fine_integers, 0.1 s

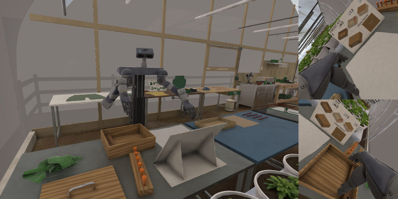R 480 -346 244, 0 0 -100, 100 0 0, 96, tips 15 -12 123, 21 106 124, 4 106 125, -13 107 122, -28 104 102. L 598 153 166, 17 6 -98, -95 26 -15, 96, tips 15 12 123, 21 -106 124, 4 -106 125, -13 -107 122, -28 -104 102. Base. Camera 1497 -720 589, -86 47 -23, 47 88 3
47997,-34637,24398,-22193,-22186,-9,9600,1493,-1202,12307,2112,10563,12425,394,10632,12533,-1255,10667,12163,-2815,10435,10223,59816,15334,16634,-18068,23561,-841,9600,1507,1198,12309,2109,-10566,12423,401,-10619,12530,-1253,-10690,12154,-2813,-10437,10222,0,0,0

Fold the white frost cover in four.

48002,-34652,24415,-22204,-22193,-11,9600,1492,-1200,12307,2113,10562,12425,393,10631,12533,-1256,10666,12164,-2816,10434,10224,58372,18573,13555,-19906,23116,-353,9600,1507,1198,12309,2108,-10566,12423,401,-10619,12530,-1253,-10691,12154,-2813,-10437,10222,-14,-19,0
